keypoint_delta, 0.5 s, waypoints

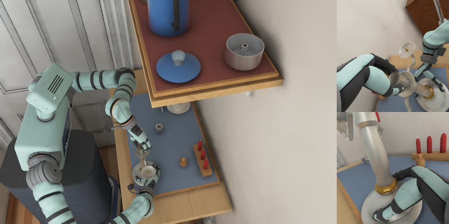R -134 1237 650, -44 49 75, 83 -9 55, 81, tips 14 -8 103, 20 89 104, 5 90 105. L -136 1034 654, 0 100 0, -84 0 55, 25, tips 13 -21 105, 20 -58 105, 5 -59 105. Base. Camera 1273, -2 78 63, 100 3 0

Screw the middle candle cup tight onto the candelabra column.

R500505500507497503489503491t496503500i500499501m495486501 L503501500540499504459499494t500490498i499506499m500505499 B500500500
